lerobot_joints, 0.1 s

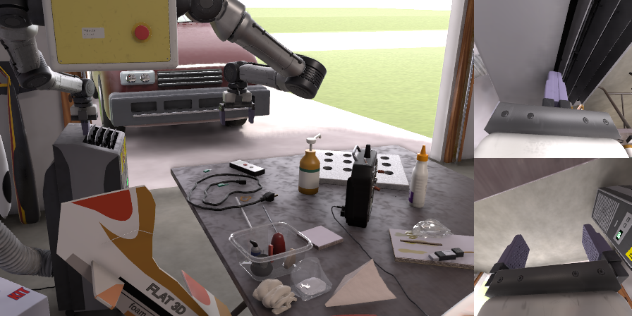R joints -3 57 -15 116 52 -90 29, 354 -406 131, 0 0 -100, 0 100 0, 94. L joints 55 9 -69 40 57 -72 24, 633 141 46, 0 0 -100, -8 -100 0, 0. Torso joints 420. Base. Camera -1273 -11 553, 92 -22 -32, -23 -97 1
{"right_j1.pos": -3.4, "right_j2.pos": 56.9, "right_j3.pos": -14.8, "right_j4.pos": 115.8, "right_j5.pos": 52.4, "right_j6.pos": -89.6, "right_j7.pos": 29.3, "right_grip.pos": 100, "left_j1.pos": 55.1, "left_j2.pos": 9.3, "left_j3.pos": -68.9, "left_j4.pos": 39.7, "left_j5.pos": 56.8, "left_j6.pos": -72.5, "left_j7.pos": 24.5, "left_grip.pos": 0, "t1.pos": 420.1, "forward.pos": 0.0, "left.pos": 0.0, "turn_left.pos": 0.0}

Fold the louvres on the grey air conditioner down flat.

{"right_j1.pos": -3.5, "right_j2.pos": 57.1, "right_j3.pos": -14.6, "right_j4.pos": 115.7, "right_j5.pos": 52.6, "right_j6.pos": -89.5, "right_j7.pos": 29.2, "right_grip.pos": 100, "left_j1.pos": 55.1, "left_j2.pos": 7.6, "left_j3.pos": -69.0, "left_j4.pos": 38.4, "left_j5.pos": 56.5, "left_j6.pos": -72.1, "left_j7.pos": 24.5, "left_grip.pos": 0, "t1.pos": 419.9, "forward.pos": -0.1, "left.pos": 0.0, "turn_left.pos": 0.0}
